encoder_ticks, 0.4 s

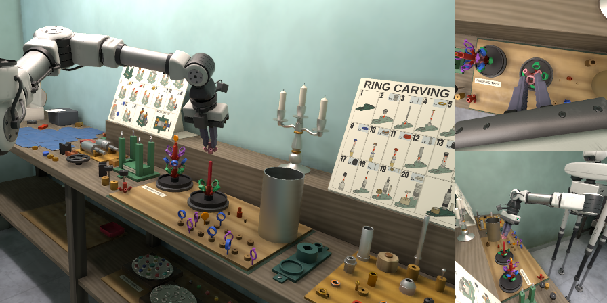R joints -43 110 90 109 96 80 97, 786 -83 200, 41 11 -91, 25 -97 -1, 13. Torso joints 678. Camera -34 -705 461, 80 54 -27, 58 -81 7
1562,3300,3073,3285,3140,2958,3152,13,678

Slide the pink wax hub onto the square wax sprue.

1590,3304,3084,3249,3121,2986,3117,10,678
